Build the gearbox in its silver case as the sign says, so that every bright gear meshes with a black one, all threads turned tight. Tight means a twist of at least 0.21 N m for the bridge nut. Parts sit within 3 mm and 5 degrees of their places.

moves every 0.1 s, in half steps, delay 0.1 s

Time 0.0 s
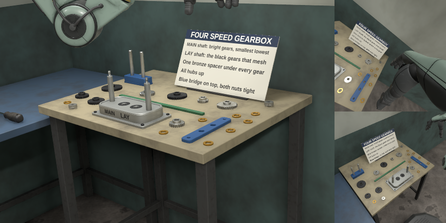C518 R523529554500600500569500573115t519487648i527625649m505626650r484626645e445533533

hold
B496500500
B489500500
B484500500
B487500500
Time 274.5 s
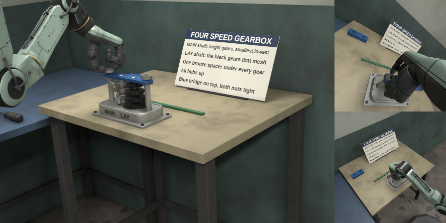C518 R447586626501600501588499547012t520535629i523577631m508554576r486552568e390570539

hold
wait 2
Rt506517493i503482491
R500500498500502500500t503508497i501491496
R503502494500504500500t500499500i500499500
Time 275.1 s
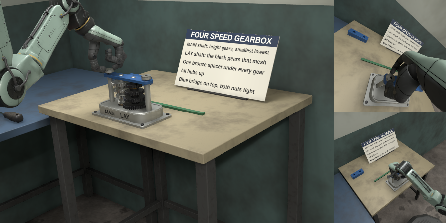C518 R447586626501600501588499548012t520535629i523577631m508554576r486552568e390570539

R503504494i500501500
hold
Rt500499500i500501500
R500502498t500498500i500501500
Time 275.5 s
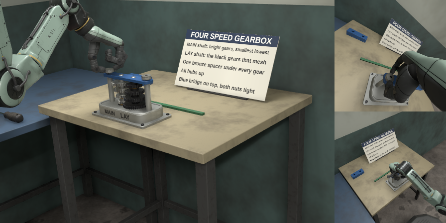C518 R447586625501600501589499546014t520533629i523579631m508554576r486552568e390570539

Rt500494500i499506499m500500501r500499501
Rt501491500i499510499m500499506r500498505
Rt501491501i499511499m500498509r500497508
Rt501495500i499506500m500498509r500498508
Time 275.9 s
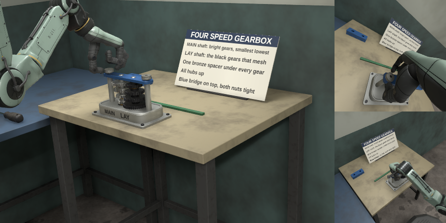C518 R447586625501600501589499546025t521525629i522587630m508553580r486550571e390570538

Rm500500507r500499506
Ri500499500
Ri500499500m500501503r500500502
R500498500
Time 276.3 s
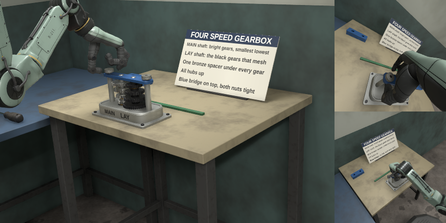C518 R447586625501600501589499546030t521522629i522590630m508553588r486549579e390570538

R500488500m500500501
R500474500
R498458502500496500500
R492444501500492500500
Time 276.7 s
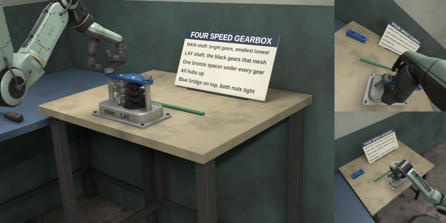C518 R447582625501600501589499546030t521522629i522590630m508553590r486549579e390570540

R486436503500484500500
R478432504498474500500
R473432505498468500500
R473434505500468502500
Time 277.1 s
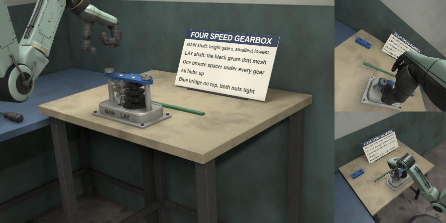C518 R443568626502600501580498559030t521522629i522590630m508553590r486549579e393569546

R478444504500474502500
R484458502500480502500
R490476503500488502500
hold
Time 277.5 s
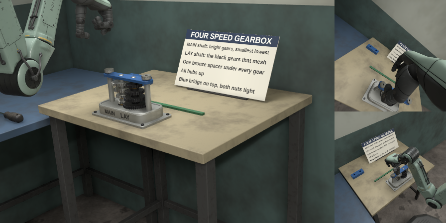C518 R439557627501600501568499573030t521522629i522590630m508553590r486549579e397568553

hold
R500500500500500500500
hold
hold
